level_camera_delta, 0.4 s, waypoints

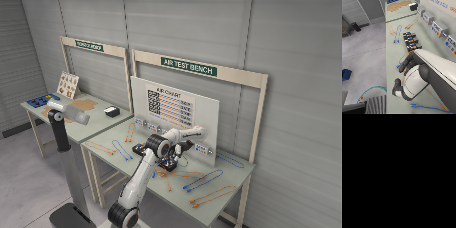R -36 1020 1257, -48 73 -49, -44 29 85, 13, tips 24 42 154, 24 92 156, 9 61 106, -14 57 93, -30 55 84. Base. Camera 2063, -1 46 89, 100 2 0

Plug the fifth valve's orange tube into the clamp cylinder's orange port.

R500529489520450492501t500500500i499500500m500500500r500501499l500500500
